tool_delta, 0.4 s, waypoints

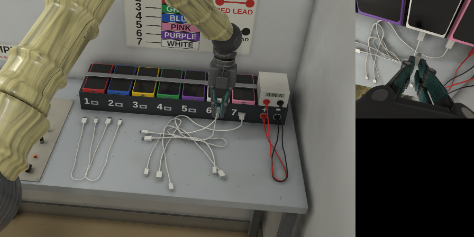R 151 867 1086, -3 98 -17, 99 1 -12, 11. Base. Camera 974, 2 64 77, 100 -3 0

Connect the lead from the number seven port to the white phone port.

R529500500498499496489 B500500500
